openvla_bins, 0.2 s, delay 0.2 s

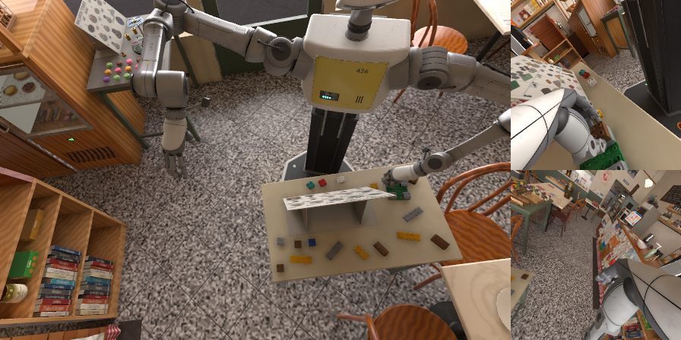R -213 -38 851, 11 46 88, -26 87 -42, 104, tips 9 -10 133, 25 112 135, 6 113 135, -11 113 131. L 654 52 1272, 11 45 88, 99 -4 -10, 25, tips 15 -29 134, 25 -71 135, 7 -71 135, -11 -47 60. Base. Camera 1268, -11 -45 -88

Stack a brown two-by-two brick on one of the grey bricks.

128 128 128 128 128 128 255 128 128 128 128 128 128 128 128 128 128 128 128 130 129 128 128 128 128 26 128 128 128 128 128 128 128 128 128 128 128 128 128 128 128
